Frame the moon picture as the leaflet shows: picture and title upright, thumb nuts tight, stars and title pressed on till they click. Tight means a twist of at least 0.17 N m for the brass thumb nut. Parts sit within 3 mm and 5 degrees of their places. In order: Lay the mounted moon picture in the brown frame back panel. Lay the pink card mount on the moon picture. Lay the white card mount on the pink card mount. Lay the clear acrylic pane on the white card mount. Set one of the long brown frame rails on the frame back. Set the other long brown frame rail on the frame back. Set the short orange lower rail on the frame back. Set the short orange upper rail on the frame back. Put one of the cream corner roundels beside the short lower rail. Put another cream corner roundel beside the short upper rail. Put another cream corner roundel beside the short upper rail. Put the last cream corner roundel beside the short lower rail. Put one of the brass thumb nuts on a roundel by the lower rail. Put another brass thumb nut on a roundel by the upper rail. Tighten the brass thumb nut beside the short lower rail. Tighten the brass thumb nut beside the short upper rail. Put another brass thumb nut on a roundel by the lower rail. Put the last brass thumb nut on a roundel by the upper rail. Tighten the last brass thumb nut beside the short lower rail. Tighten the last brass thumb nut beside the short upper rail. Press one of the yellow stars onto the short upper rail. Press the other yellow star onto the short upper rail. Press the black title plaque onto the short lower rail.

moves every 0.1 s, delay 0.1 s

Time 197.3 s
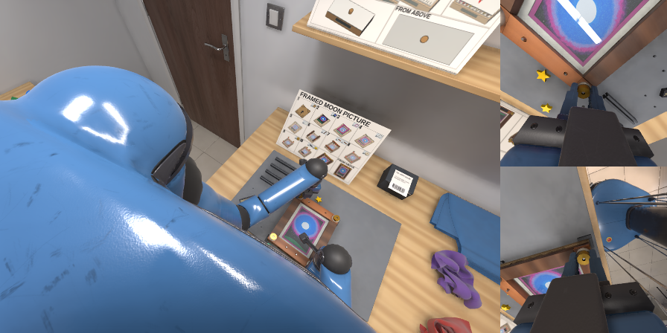C559 R558701264500600500428500431023e547650185 L557701333500600500401500510024e489650291

R500500500500525500500 L500500500500525500500
R500500500500526500500 L500500499500525500500
R500500500500525500500 L500500499500525500500
R500500500500522500500 L500500500500521500500
R500500500500517500500 L500500500500516499500
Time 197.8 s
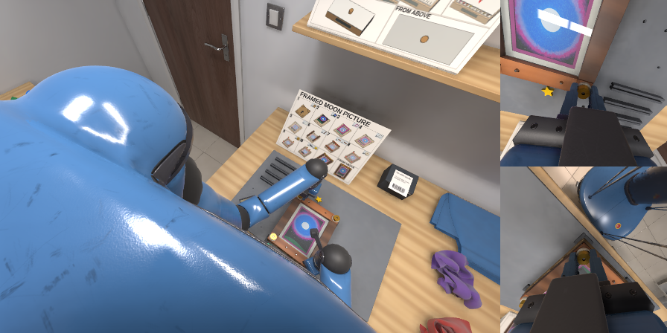C559 R558701264500600500405500470024e547650185 L557701333500600500416500554024e489650291

R500500500500509500500 L500500500500510499500
hold
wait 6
R500501500500500500514 L500500500500500500515
R500501500500500500510 L500500500500500500510
hold
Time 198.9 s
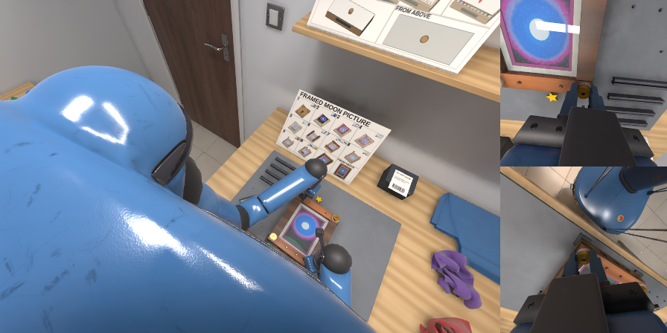C559 R558701264500600500401500485024e547650185 L557701333500600500425500566024e489650291

hold
hold
R500499500
R501494500 L500495500
R501486500500499500500 L501487500500499500500
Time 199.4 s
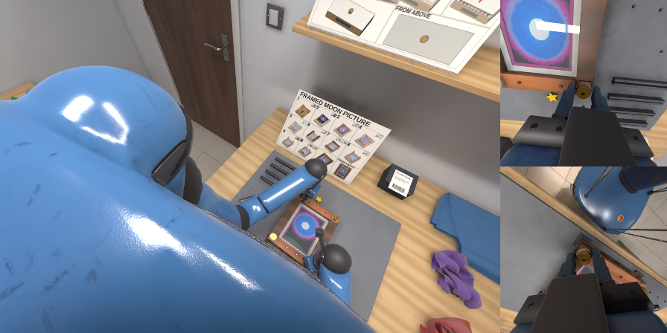C559 R558702264500600500401500485034e546650185 L557701333500600500425500566034e489650291

R509481499501491499500 L505483505500490500500
R523480498503477497500 L512484513500477500500
R534483497504467495500 L518488519500468500500
R538489496504464493500 L520494522500464501500
R539493496504462492500 L520498522500462501500
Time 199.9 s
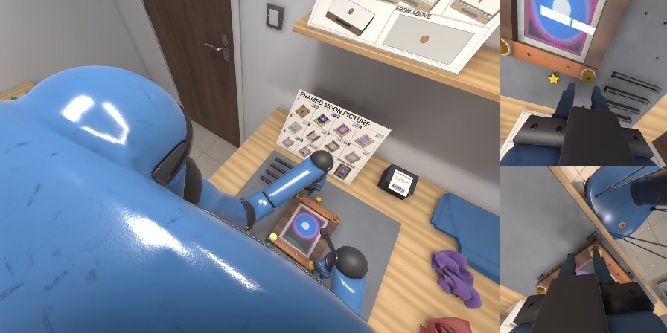C559 R567693264503600505410505456034e544650186 L562694338500600500409500541034e495648295

R539494496503462492500 L520500522500462500500
R538493496502463491500 L520501522500462499500
R536493497502464490500 L520502522500462499500
R531495497502470491500 L520507521500464500500
R522497498501478493500 L519517520500465500500
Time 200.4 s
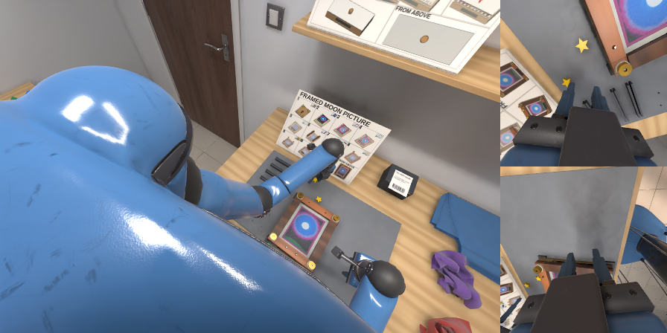C559 R588689261511598516462519410034e537650188 L573695350500600500405500470034e507641305

R513498499500487495500 L515521516501471500500
R506499500 L510518511501480500500
R501500499500499499500 L506511506500488499500
L502504502
hold
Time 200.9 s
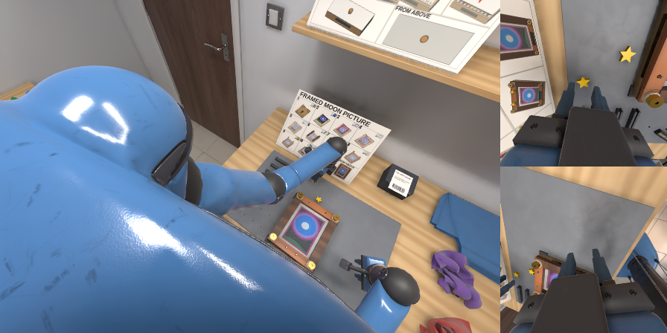C559 R594688261514597520484522404034e535650190 L580703358500600500428499430034e515634312

R500499500 L500500500
hold
hold
hold
hold
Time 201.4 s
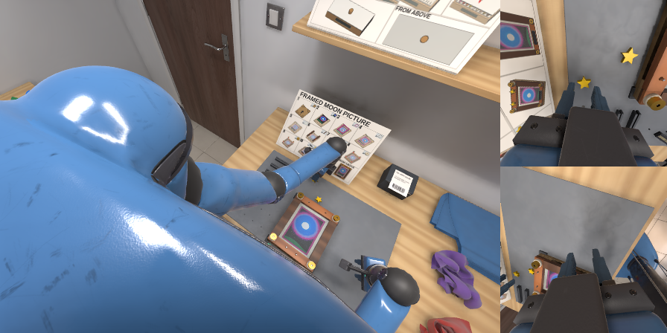C559 R594688261514597520484522404034e535650190 L580704358500600500429500430034e516634312

L500504499501500500513
L500510499501501500500
L501514500
L501515500
L500513500
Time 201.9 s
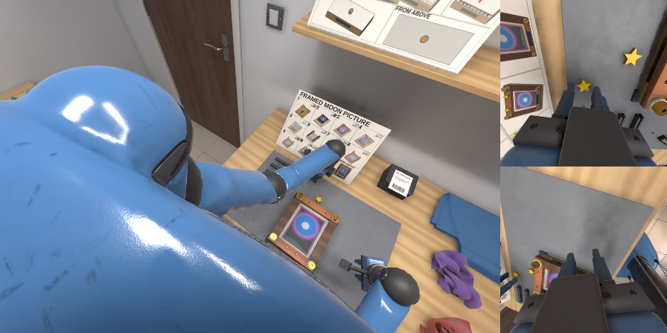C559 R594688261515597520484522404034e536650190 L581707358500600500428500430036e517633312

L500510500
L500505500
hold
hold
hold
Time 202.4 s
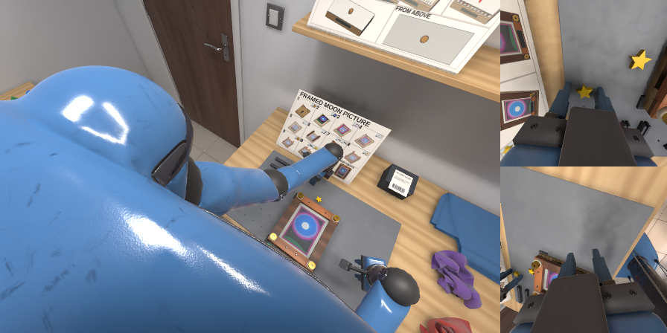C559 R594688261514597520484522404034e536650190 L581712358500600500428500430047e518632313

L500500500500500500460
L500500500500500500460
L500499500500500500460
hold
L500500500500500500460
L500500500500500500471
hold
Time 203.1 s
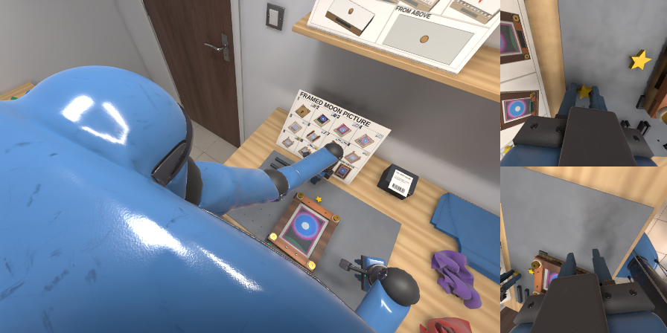C559 R594688261514597520484522404034e536650190 L581712358500600500428500430028e518632313

hold
L499495499
L499486498
L495480490500499500500
L488477475500497500500
L482479461499495501500
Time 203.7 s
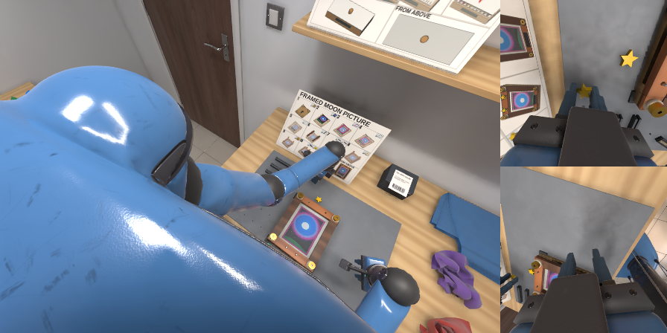C559 R594688260514597520484522404034e535650190 L579705354501600501429501430028e515635310

L478484453499493501500
L478489452499493500500
L479491454499493500500
L483497464499494501500
L489506478
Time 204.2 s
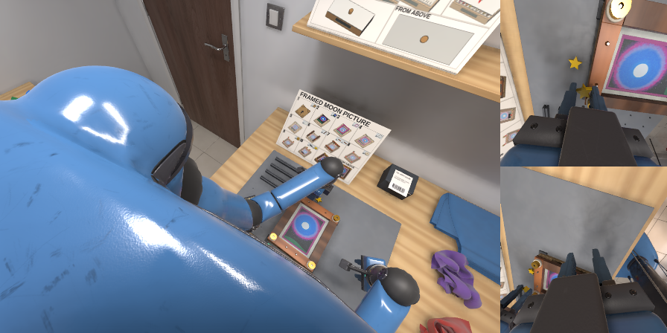C559 R594688261514597520484522404034e536650190 L568698331501600501438501421028e499647295

L495509490
L499505497500499500500
L500501499
hold
hold
hold
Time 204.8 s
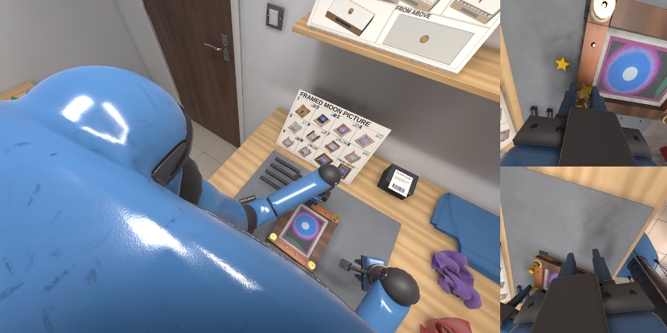C559 R594688261514597520484522404034e535650190 L566700326500600500440500420028e495649291

L500500500
L500502500
L500503500
L500504500
L500504500
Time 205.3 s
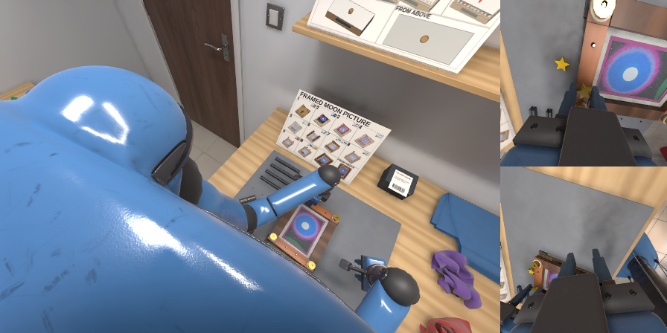C559 R594688261514597520484522404034e536650190 L566701326500600500440500420028e495649291

L500504500
L500504500
L500504499
L500504499
hold
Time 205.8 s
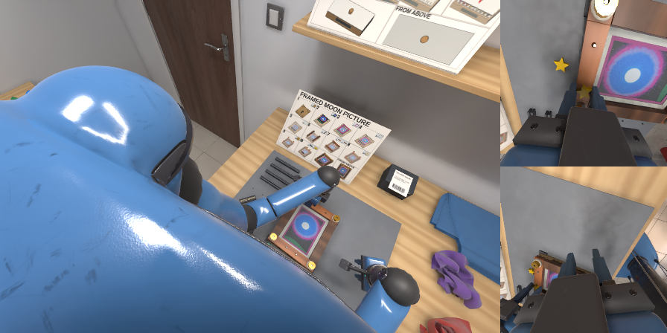C559 R595688261515597520484522404034e536650190 L566703327500600500440500420028e495649291

hold
L500500500
hold
hold
hold
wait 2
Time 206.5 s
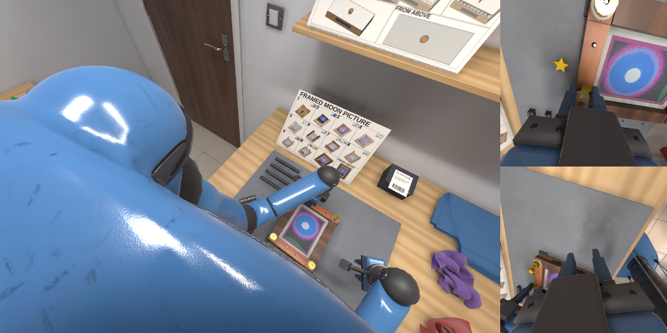C559 R594688261514597520484522404034e536650190 L566703327500600500440500420028e495649291

L501500499500500500515
L501500499500500500511
hold
hold
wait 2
L500495500
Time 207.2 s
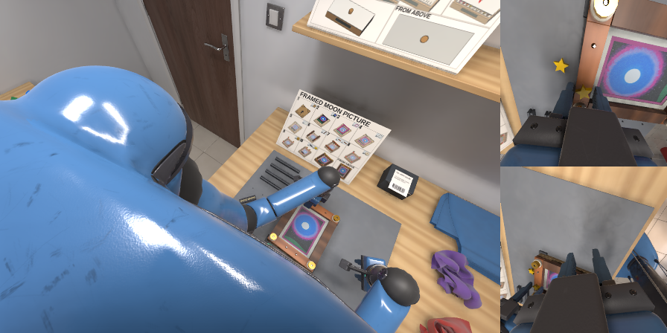C559 R594688261514597520484522404034e536650190 L566703326500600500440500420039e495649291

L500487500
L504482502500491500500
L511482506500478500500
L517487509500468500500
L519496509500464500500
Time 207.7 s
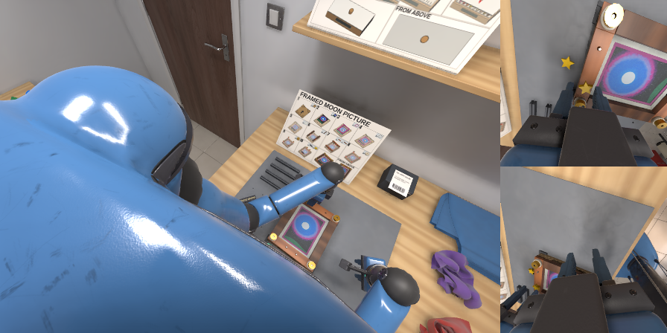C559 R595688261515597520484522404034e536650190 L569697328500600500453500411039e498648293

L519505509500464500500
L518513508500466500500
L514516507500473500500
L509517504500482499500
L505512502500490499500
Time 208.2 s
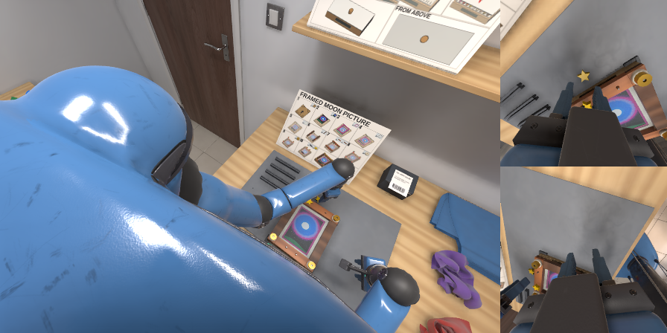C559 R594688261514597520484522404034e535650190 L578700332499600500514500401039e507643297

L502505501
hold
hold
hold
hold
L500505500
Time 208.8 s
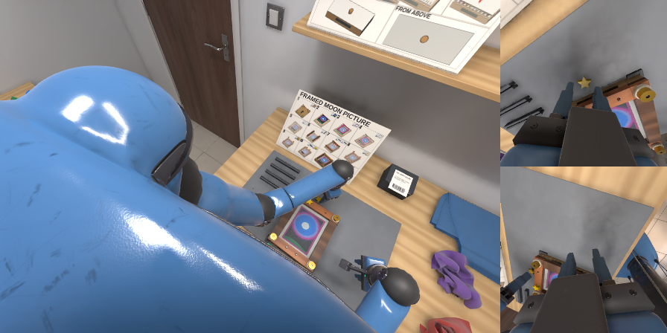C559 R594688261514597520484522404034e536650190 L580704333500600500523500403039e508643298

L500510500
L500514499
L501515499
L500514500
L500510500
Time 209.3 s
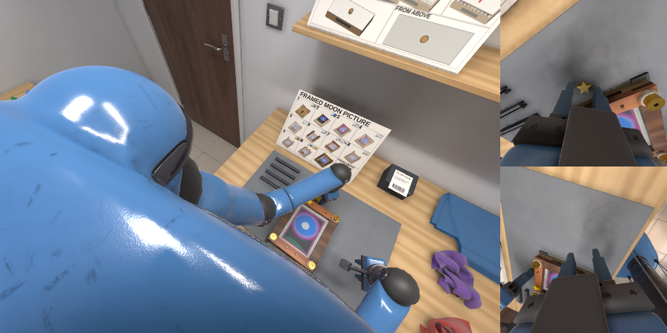C559 R594688261514597520484522404034e536650190 L580709333500600500523500403039e508643298

L500505500
hold
hold
L500500500500500500462
hold
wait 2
